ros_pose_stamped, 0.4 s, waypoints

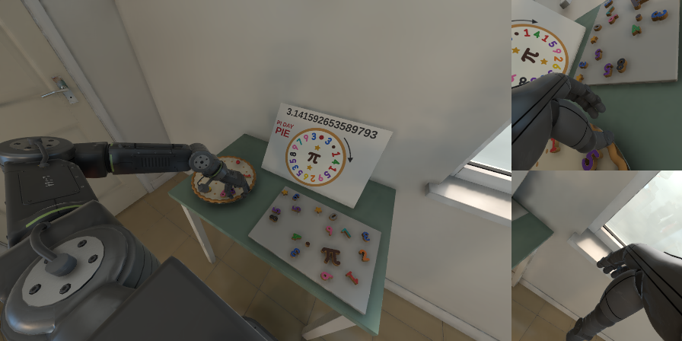R 521 -317 328, 0 0 -100, 100 0 0, 81, tips 13 -10 103, 18 89 104, 3 90 105, -11 90 102, -24 88 86. L 405 323 85, -1 2 -100, -69 72 2, 25, tips 13 -21 105, 20 -58 105, 6 -58 106, -8 -33 55, -18 -33 49. Base. Camera 120 47 583, 60 41 -69, 57 -82 0
right_pose: {position: {x: 0.5212, y: -0.3174, z: 0.3283}, orientation: {x: -0.707, y: -0.707, z: 0.001, w: 0.000}}
right_gripper: {position: 0.0806}
right_thumb: {thumb_x: 0.0125, thumb_y: -0.0104, thumb_z: 0.1033}
right_index: {index_x: 0.0177, index_y: 0.0890, index_z: 0.1043}
right_middle: {middle_x: 0.0033, middle_y: 0.0896, middle_z: 0.1053}
right_ring: {ring_x: -0.0105, ring_y: 0.0899, ring_z: 0.1022}
right_little: {little_x: -0.0237, little_y: 0.0878, little_z: 0.0858}
left_pose: {position: {x: 0.4048, y: 0.3230, z: 0.0847}, orientation: {x: 0.374, y: -0.928, z: -0.012, w: 0.003}}
left_gripper: {position: 0.0247}
left_thumb: {thumb_x: 0.0127, thumb_y: -0.0207, thumb_z: 0.1046}
left_index: {index_x: 0.0198, index_y: -0.0577, index_z: 0.1052}
left_middle: {middle_x: 0.0058, middle_y: -0.0584, middle_z: 0.1058}
left_ring: {ring_x: -0.0084, ring_y: -0.0334, ring_z: 0.0550}
left_little: {little_x: -0.0182, little_y: -0.0330, little_z: 0.0490}
base: {forward: 0.0000, left: 0.0000, turn_left: 0.000}

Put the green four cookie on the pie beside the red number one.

right_pose: {position: {x: 0.5216, y: -0.3178, z: 0.3279}, orientation: {x: -0.707, y: -0.707, z: 0.001, w: 0.001}}
left_pose: {position: {x: 0.4132, y: 0.1930, z: 0.0865}, orientation: {x: 0.589, y: -0.808, z: -0.003, w: 0.000}}
left_gripper: {position: 0.0249}
left_thumb: {thumb_x: 0.0129, thumb_y: -0.0206, thumb_z: 0.1046}
left_index: {index_x: 0.0198, index_y: -0.0572, index_z: 0.1052}
left_middle: {middle_x: 0.0058, middle_y: -0.0589, middle_z: 0.1057}
left_ring: {ring_x: -0.0084, ring_y: -0.0335, ring_z: 0.0551}
left_little: {little_x: -0.0177, little_y: -0.0326, little_z: 0.0503}
base: {forward: -0.0001, left: 0.0001, turn_left: 0.000}
